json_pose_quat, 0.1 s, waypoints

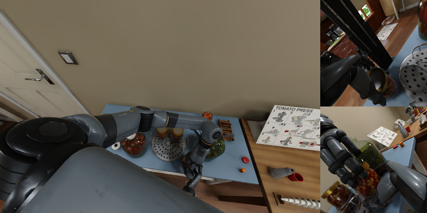R 331 -70 58, 78 59 -22, 60 -80 0, 71, tips 16 4 124, 28 91 125, 6 91 124, -14 43 56. L 336 -66 129, 1 0 -100, 100 -8 1, 90, tips 17 7 124, 28 -100 125, 6 -100 124, -13 -40 66. Base. Head 25 53. Camera 118 31 833, 55 25 -80, 42 -91 0
{"right": {"position": [0.331, -0.070, 0.058], "rotation": [0.200, -0.741, -0.246, -0.592], "gripper": 0.071, "thumb": [0.016, 0.004, 0.124], "index": [0.028, 0.091, 0.125], "middle": [0.006, 0.091, 0.124], "ring": [-0.014, 0.043, 0.056]}, "left": {"position": [0.336, -0.066, 0.129], "rotation": [0.002, 0.736, 0.677, 0.005], "gripper": 0.090, "thumb": [0.017, 0.007, 0.124], "index": [0.028, -0.100, 0.125], "middle": [0.006, -0.100, 0.124], "ring": [-0.013, -0.040, 0.066]}, "base": [0.000, 0.000, 0.000], "head": [0.435, 0.926]}

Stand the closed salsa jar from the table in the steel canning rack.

{"right": {"position": [0.330, -0.071, 0.058], "rotation": [0.200, -0.741, -0.244, -0.593], "gripper": 0.056, "thumb": [0.019, 0.044, 0.117], "index": [0.026, 0.071, 0.124], "middle": [0.006, 0.073, 0.122], "ring": [-0.013, 0.043, 0.056]}, "left": {"position": [0.339, -0.067, 0.129], "rotation": [0.002, 0.737, 0.675, 0.005], "gripper": 0.053, "thumb": [0.017, -0.011, 0.124], "index": [0.027, -0.084, 0.125], "middle": [0.006, -0.082, 0.125]}, "head": [0.430, 0.926]}
